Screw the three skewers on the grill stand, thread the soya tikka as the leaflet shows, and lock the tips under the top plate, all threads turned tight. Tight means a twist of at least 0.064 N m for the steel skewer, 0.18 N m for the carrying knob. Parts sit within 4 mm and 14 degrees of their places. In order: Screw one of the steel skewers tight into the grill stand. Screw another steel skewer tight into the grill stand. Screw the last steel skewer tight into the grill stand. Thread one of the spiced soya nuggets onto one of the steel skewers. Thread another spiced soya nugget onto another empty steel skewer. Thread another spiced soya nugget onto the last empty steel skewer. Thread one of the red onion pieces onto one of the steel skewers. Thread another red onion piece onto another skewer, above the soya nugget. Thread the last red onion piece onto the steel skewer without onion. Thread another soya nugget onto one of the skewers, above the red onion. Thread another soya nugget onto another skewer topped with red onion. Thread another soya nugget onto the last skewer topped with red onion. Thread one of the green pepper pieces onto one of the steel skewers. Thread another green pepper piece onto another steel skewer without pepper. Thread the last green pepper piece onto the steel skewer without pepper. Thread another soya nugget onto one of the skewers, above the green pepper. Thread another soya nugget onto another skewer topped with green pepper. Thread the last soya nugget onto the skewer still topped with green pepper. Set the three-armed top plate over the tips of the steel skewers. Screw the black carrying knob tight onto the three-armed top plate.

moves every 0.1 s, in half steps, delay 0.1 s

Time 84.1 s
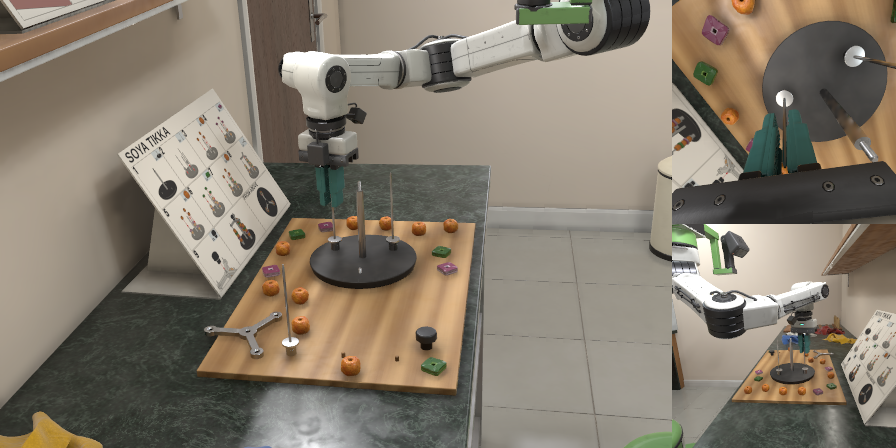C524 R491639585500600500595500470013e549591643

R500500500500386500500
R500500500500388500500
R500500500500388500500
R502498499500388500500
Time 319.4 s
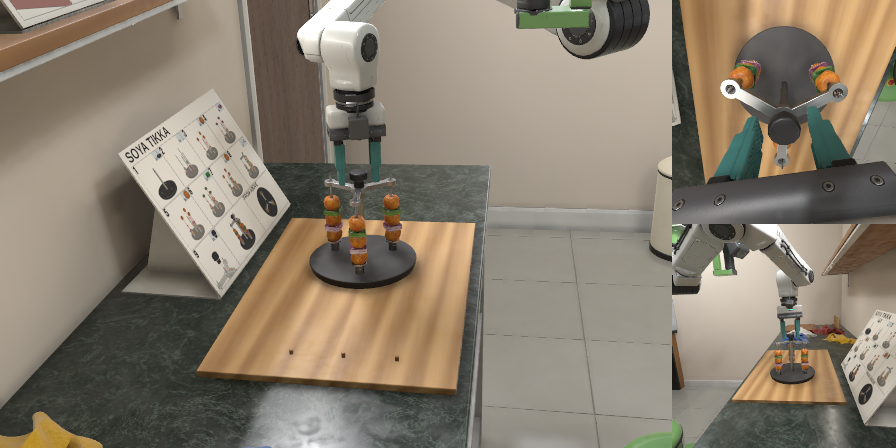C524 R504626576500600500599500511048e544536641

R500470500500500500522
R499446498e513482505
R500426500e519490511
R502416499e519494511
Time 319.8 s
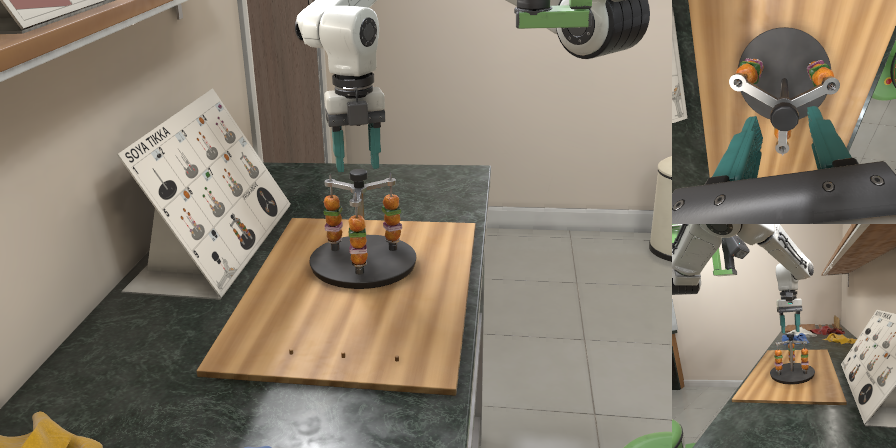C524 R503617576500600500599500511054e546533641

R500418500e516498510
R500434500e511496506
R501458502
R502480499
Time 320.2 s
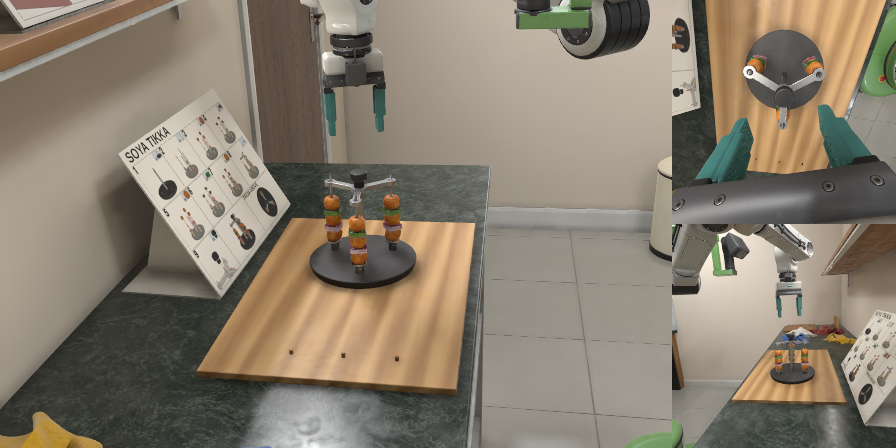C524 R504601576500600500599500511070e550531644

hold
hold
R500500500
hold
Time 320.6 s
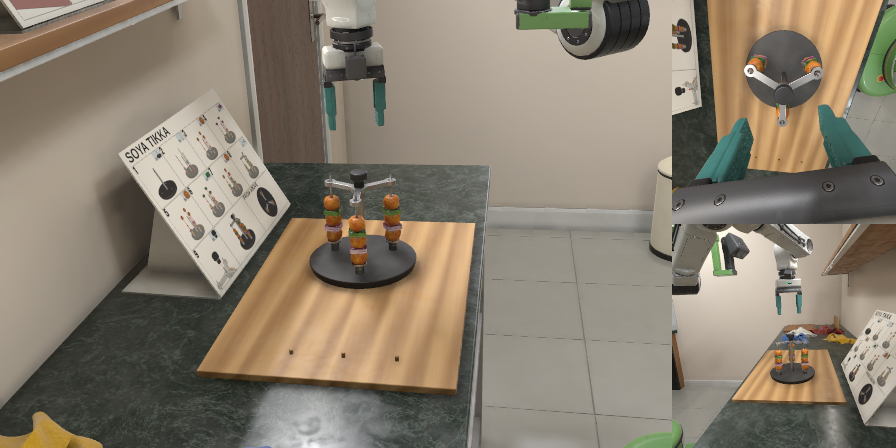C524 R504601576500600500599500511070e550531644

hold
hold
hold
hold
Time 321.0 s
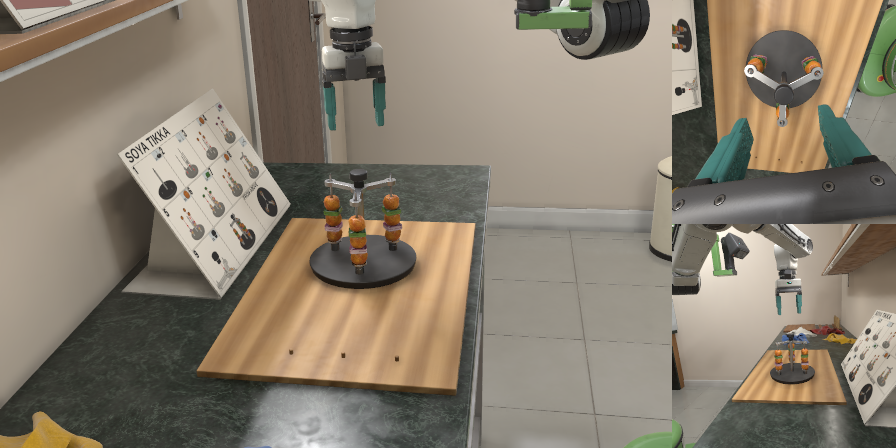C524 R504601576500600500599500511070e550531644

hold
hold
hold
hold
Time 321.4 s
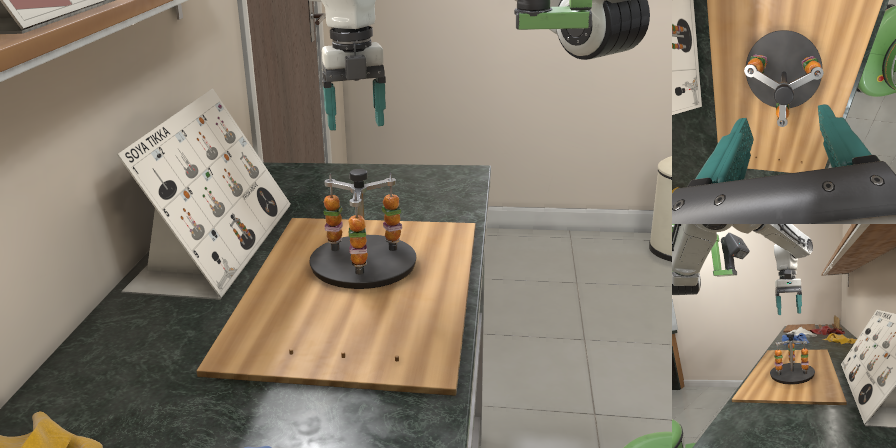C524 R504601576500600500599500511070e550531644

done
